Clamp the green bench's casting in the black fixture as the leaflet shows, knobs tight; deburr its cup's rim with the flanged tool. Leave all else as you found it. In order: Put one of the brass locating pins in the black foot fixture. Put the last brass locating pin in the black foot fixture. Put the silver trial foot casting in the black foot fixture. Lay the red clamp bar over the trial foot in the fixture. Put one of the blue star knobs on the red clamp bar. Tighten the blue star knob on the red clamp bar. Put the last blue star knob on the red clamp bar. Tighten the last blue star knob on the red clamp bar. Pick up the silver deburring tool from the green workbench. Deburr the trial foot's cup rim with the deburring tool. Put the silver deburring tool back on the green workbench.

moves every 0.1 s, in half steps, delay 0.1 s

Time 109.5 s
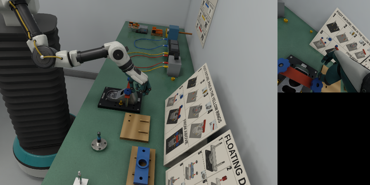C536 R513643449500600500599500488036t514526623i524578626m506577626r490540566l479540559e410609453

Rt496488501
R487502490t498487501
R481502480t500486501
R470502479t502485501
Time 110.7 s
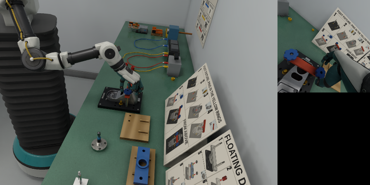C536 R505644451500600500599500488055t517508625i524578626m506577626r490540566l479540559e402611450

R527498517t498509499
R531496504t499510499
R533496491t498513499
R526496477t496514499
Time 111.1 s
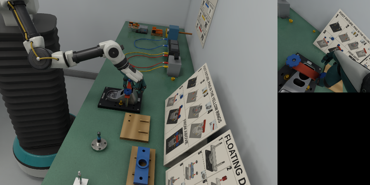C536 R509644454500600500599500488054t519509625i524578626m506577626r490540566l479540559e407611455

R518496466t493514499
R501498461t490509499
R488496459t487504499
R471498471t489497500
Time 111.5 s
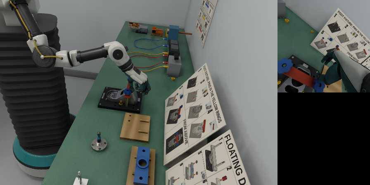C536 R512644447500600500599500488034t515529623i524578626m506577626r490540566l479540559e408609451

R463500485t493491501
R464498501t498490501
R467498513t502489501
R476496524t504491501
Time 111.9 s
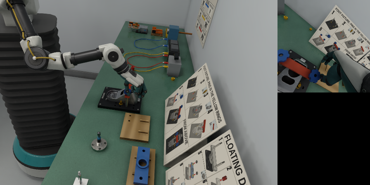C536 R506644445500600500599500488042t507521623i524578626m506577626r490540566l479540559e402609446

R483498532t506492501
R497496534t509495501
R510496536t510498501
R522496528t508502501
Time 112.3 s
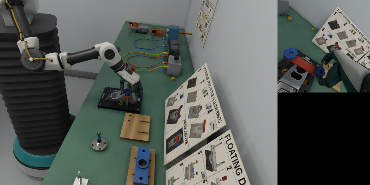C536 R504644450500600500599500488053t511510624i524578626m506577626r490540566l479540559e402611449

R531496519500496500500t506505500
R534496512500470500500t503508500
R530496507498436499500t500509500
R521496499498412499500t497510500
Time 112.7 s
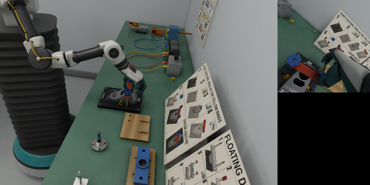C536 R509644454500600500600500500053t522510625i524578626m506577626r490540566l479540559e407610452

R509496491499404497500t494510500
R492496483500402500500t492506500
R474500479500404500500t489497500
R456500475500404500500t487490501
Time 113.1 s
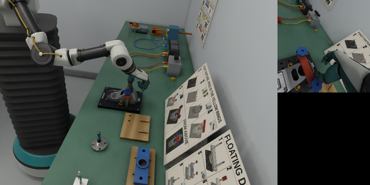C536 R511644454500600500582500557031t523531623i524578626m506577626r490540566l479540559e415601445

R442502473500404500500t488482502
R440502481499402502500t494477503
R453498496502406501500t501481501
R476492509503434499500t504495501
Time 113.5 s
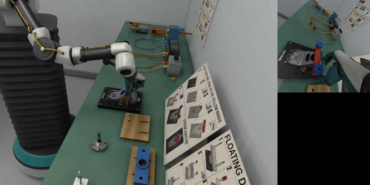C536 R502644449501600499526500597049t509514624i524578626m506577626r490540566l479540559e421594445

R491494509502468501500t506502501
hold
Rt503503500
hold
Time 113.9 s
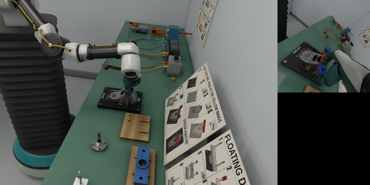C536 R501644451500600500512500599048t514515625i524578626m506577626r490540566l479540559e425593447

hold
R497494501498504499500t500505500i500495500m500495500
R497496501498510499500i500494500m500494500
R497496501500512500500t500505500i500494500m500494500
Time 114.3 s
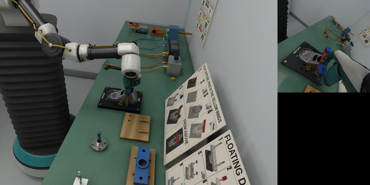C536 R501644450500600500514500599040t515519625i524574626m506574626r490540566l479540559e424593447

R497496501500512500500t500505500i500494500m500494500
Rt500505500i500494500m500494500
Rt500500499i500494500m500494500
Rt501509498i499495499m500496498
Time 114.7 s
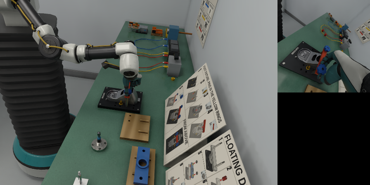C536 R501644450500600500519500598033t515521625i525569626m506568626r490540566l479540559e423594446

R496498503500506500500t502527492i498488496m500489495r500500497l500500498
R498498499500538500500t505542484i497481493m499483492
R498496499500574500500t506545480i497479492m499480491r500500497l500500497
R497496501499594497500i497478492m499480491r500500497
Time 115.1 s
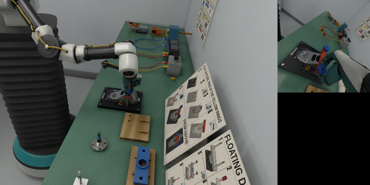C536 R501644450500600500534500594029t514524624i524568625m506567625r490540564l479540557e416596441

R497496501499598497500i496477492m500479491r500500497l501501498
R499496502501596498500r500500497l501501498
R501496503501596498500m500478490r500500497l500501498
R499496502501598498500
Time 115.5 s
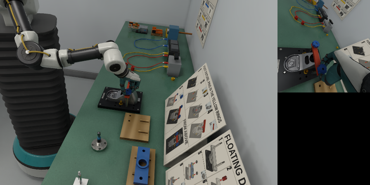C536 R501644450500600500583500556029t512524624i524568625m506568625r490540560l479541555e401601435

R499496502501602498500t510543481r500501497l500500498
R500496500500604500500
R500496500500602500500t512543481l500501498
R500494500498574499500
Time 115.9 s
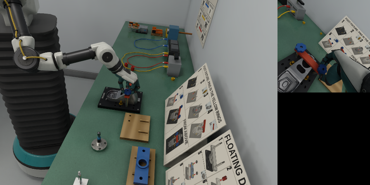C536 R501644450500600501599500485028t510524624i524567625m507568625r490541557l479541552e398611446

R498494499498538499500t513543480r499501499
hold
Rt515543480r500501499l500500499
hold
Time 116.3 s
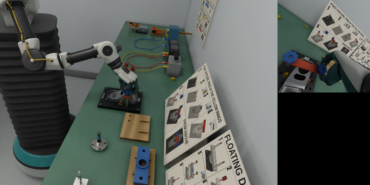C536 R501644450501600500595499470028t510524624i524567625m507568626r490542556l478542551e399613451

R498496499500516500500
R498496499500556500500
R497496501500578500500
R497494501498558499500
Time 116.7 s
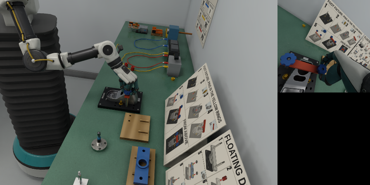C536 R501644450501600500583500445029t512524624i524567625m507568625r490542556l478542551e402616459

Rt514544479i496477491m498477489r499501500
R497494501500506500500
hold
R497494501500504500500
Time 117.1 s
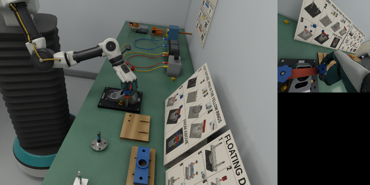C536 R501644450501600500577500436029t513524624i523568625m504567625r490543556l478542551e403616462

R497496501499536502500m501479490
R497496501500576500500
R497494501500574500500
R497494501498540499500
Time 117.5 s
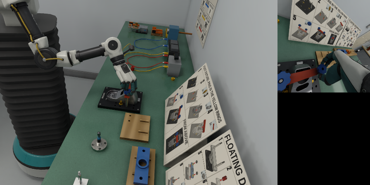C536 R501644450501600500552500414028t514524624i523568625m503567625r489543556l478542551e409616470

hold
hold
R497496501500546500500
R497496501500582500500
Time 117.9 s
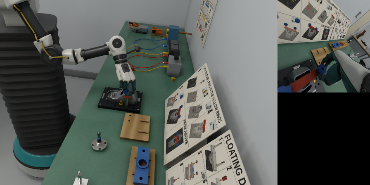C536 R501644450501600500547500412028t514524624i523568625m503566625r489543556l478542551e411615472

R499494502500572500500t511544479i498476491m502482492
R499494502499536502500
hold
hold
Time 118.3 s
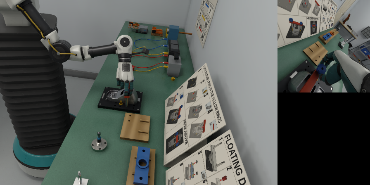C536 R500644450500600500511500401027t511525624i526567625m505565625r489543556l478542551e418612477

Rt515543479i495476491m500481491
R502496501501524498500
R502496501501564498500
R501494503500576500500t517544479
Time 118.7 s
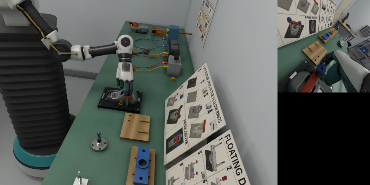C536 R500644450500600500502500400027t510525624i526567625m506566625r489543556l478542551e422609479

R501494503500552500500
R499494502500522500500t523543479i494476491
hold
hold
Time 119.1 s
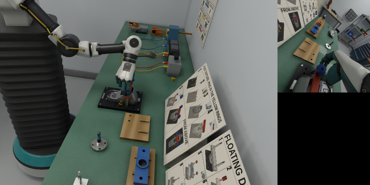C536 R500644450500600500473499404025t507526623i527567625m506564624r489543556l478542551e427605481

Rt516533488i494480493m499487494
Rt505512497i497493498m500497498
Rt499499500i500501500m500502500
Rt500497500i501503500m501504500
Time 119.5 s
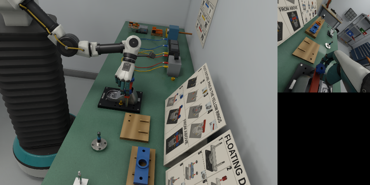C536 R500644450500600500473500404025t507526623i526568626m505564624r489543556l478542551e427605481

Rt501495500i501504500m501506500
Rt506487500i500513499m501516500r500500503l501498504
Rt508487501i498510500m501516500r500499504l500499503
Rt506493501i497506500m500509501r500498507l501498506
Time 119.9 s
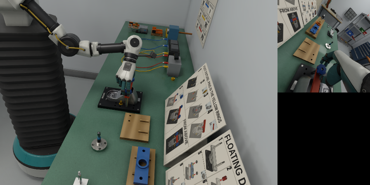C536 R501644450500600500472500404045t510516623i527577625m507576625r490542558l478541553e428605481

Rt503500500m500501500
Rt501503500m500497500r500500503l500500503
R497494501i499500500m500498500r500500502l500500502
R497482501r500500502
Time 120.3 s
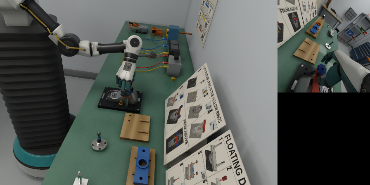C536 R501644450500600500473500404051t514514624i524579625m507580625r490541564l478540558e427605481

R497468501
R497458501l501500501
R497460501t501500500r500499501
R497472501
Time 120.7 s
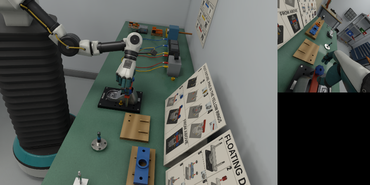C536 R501638450500600500473500404051t514514624i524580625m507579625r490541565l479539559e428604481

hold
hold
hold
R498496504
B495498503
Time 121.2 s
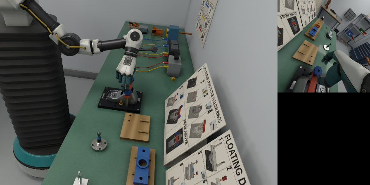C536 R501637450500600500473500404051t515514624i524580625m507579625r490540566l479539559e428604481

B486494508
B475489514
B466485519
B458482523
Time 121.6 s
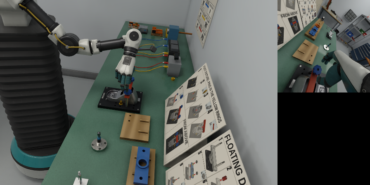C536 R498637450500600500475500403051t515514624i524580625m507579625r490540566l479539559e422604477

B454479525
B452478527
B453479527
B455480526
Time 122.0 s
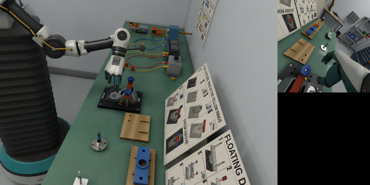C536 R485637446500600500483500401051t515514624i524580625m507579625r490540566l479539559e410604469

B461482522
R499496502 B469486517
B477490512
B488495507
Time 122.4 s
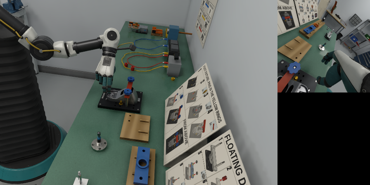C536 R477636444501600500488500401051t515514624i524580625m507579625r490540566l479539559e401604463

hold
hold
hold
hold
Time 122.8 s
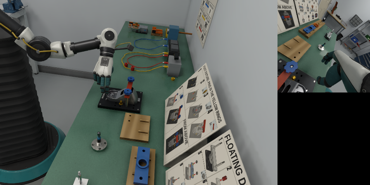C536 R477637445500600500489500401051t515514624i524580625m507579625r490540566l479539559e401604463

hold
hold
hold
hold
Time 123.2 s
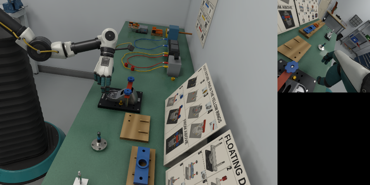C536 R477637444500600500489500401051t515514624i524580625m507579625r490540566l479539559e400604462

R498498499499498502500t500499500i500501500m500501500
R498506486494486508500t500487500i500513500m500513500
R499516469486470516500t500486500i500514500m500514500
R500526453479456526500t500489500
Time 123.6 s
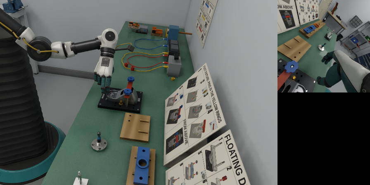C536 R477638441495600496498496400070t515504624i524590626m507590625r490540566l479539559e400604461

R499532445475446530500
R500534443471442533500
R498536442471440533500
R498538442471442533500
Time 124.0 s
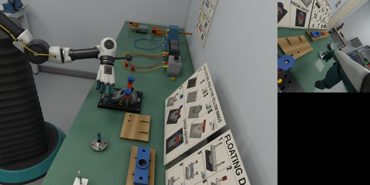C536 R477645429479594474537483409078t515500624i524593625m507593625r490540566l479539559e397607457

R498538442474442532500
R498538442474442532500
R495538440471440533500
R494538442472440531500
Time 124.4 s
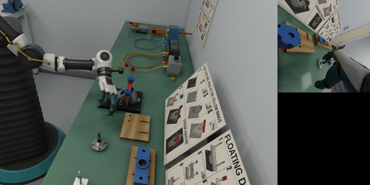C536 R477652418474584452568481429079t515500624i524593625m507593625r490540566l479539559e391611451

R494538442472440531500
R495538440474442532500
R494538442474442532500
R494532446476448528500
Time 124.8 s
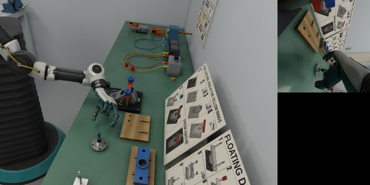C536 R476659406481568429593489464079t515500624i524593625m507593625r490540566l479539559e383614442

R493526457480458524500
R494514475489474515500
hold
hold
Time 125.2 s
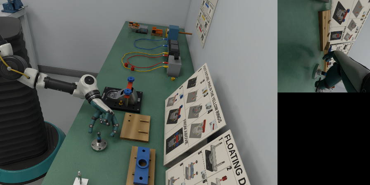C536 R476664398491557419599500489079t515500624i524593625m507593625r490540566l479539559e379615437

R499496502
hold
hold
hold
R499498502
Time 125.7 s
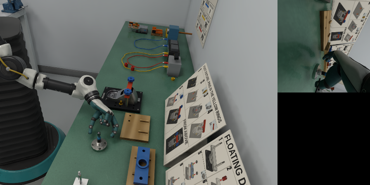C536 R476664398491557419599500489079t515500624i524593625m507593625r490540566l479539559e379615437

hold
hold
R499496502
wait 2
Rm500499500
Rt500497500i498504500m499488499
Rt500493500i495508500m498462482
